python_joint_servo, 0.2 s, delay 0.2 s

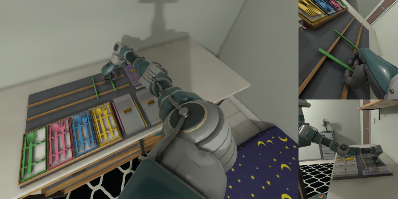R joints 51 39 -24 36 83 -80 -84, 621 -386 13, 2 5 -100, 50 87 6, 6, tips 18 32 106, 18 62 108, 7 44 74, -10 40 66, -22 39 59. Torso joints 694. Base. Head -56 55. Camera 95 -65 609, 32 -47 -82, -83 -56 0
arm.servo_j([0.882, 0.688, -0.422, 0.635, 1.455, -1.395, -1.468])
arm.gripper.move(0.006)
arm.move_thumb(0.018, 0.032, 0.106)
arm.move_index(0.018, 0.062, 0.108)
arm.move_middle(0.007, 0.044, 0.074)
arm.move_ring(-0.010, 0.040, 0.066)
arm.move_little(-0.022, 0.039, 0.059)
torso.move(0.694)
base.move(0.000, 0.000, 0.000)
head.move(-0.972, 0.960)

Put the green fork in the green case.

arm.gripper.move(0.000)
arm.move_thumb(0.018, 0.036, 0.106)
arm.move_index(0.019, 0.054, 0.108)
head.move(-0.970, 0.960)
